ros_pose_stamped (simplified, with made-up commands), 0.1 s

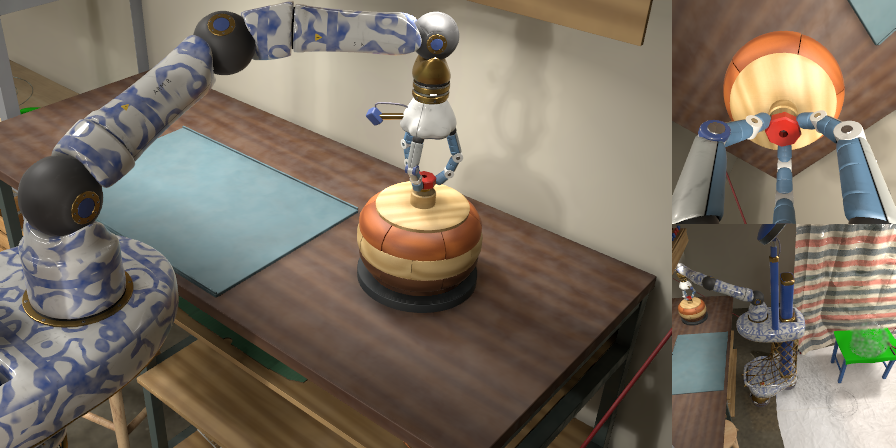R 619 -223 210, 0 0 -100, 97 23 0, 34, tips 0 -25 146, 21 12 146, -21 13 146. Base. Camera -410 -944 918, 63 56 -54, 67 -74 1
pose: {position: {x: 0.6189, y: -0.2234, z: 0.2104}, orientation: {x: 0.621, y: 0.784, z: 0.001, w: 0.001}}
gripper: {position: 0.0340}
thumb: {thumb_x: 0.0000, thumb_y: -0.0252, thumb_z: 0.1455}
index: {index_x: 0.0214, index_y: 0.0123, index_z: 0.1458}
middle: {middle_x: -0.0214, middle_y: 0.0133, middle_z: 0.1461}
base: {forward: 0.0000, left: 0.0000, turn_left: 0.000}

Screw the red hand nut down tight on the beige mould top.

pose: {position: {x: 0.6182, y: -0.2234, z: 0.2107}, orientation: {x: 0.798, y: 0.603, z: 0.000, w: 0.000}}
gripper: {position: 0.0191}
thumb: {thumb_x: 0.0000, thumb_y: -0.0125, thumb_z: 0.1405}
index: {index_x: 0.0037, index_y: 0.0030, index_z: 0.1370}
middle: {middle_x: -0.0053, middle_y: 0.0015, middle_z: 0.1373}
base: {forward: -0.0002, left: 0.0000, turn_left: 0.000}
